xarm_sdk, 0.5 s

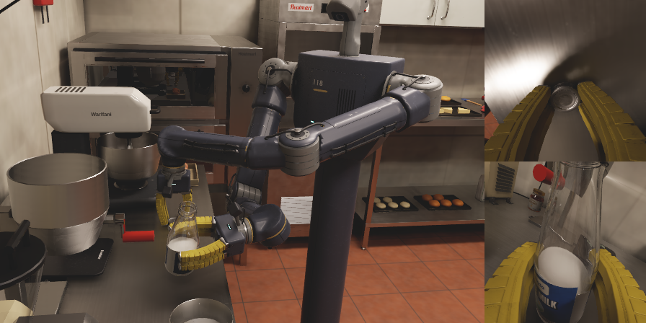R 737 -84 91, 84 -54 -6, -50 -81 32, 65. L 526 -278 8, 0 0 -100, 61 -79 0, 33. Camera 1408 526 620, -79 -52 -33, -56 83 4
right.set_servo_cartesian([736.7, -83.6, 90.7, 101.0, -71.1, 46.5])
right.set_gripper_position(499)
left.set_servo_cartesian([526.0, -277.7, 8.4, -179.9, 0.0, 37.6])
left.set_gripper_position(256)

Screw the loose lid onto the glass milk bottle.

right.set_servo_cartesian([696.4, -110.3, 92.9, 161.0, -85.5, -15.5])
right.set_gripper_position(427)
left.set_servo_cartesian([526.1, -277.4, 8.1, -180.0, 0.0, 37.6])
left.set_gripper_position(27)
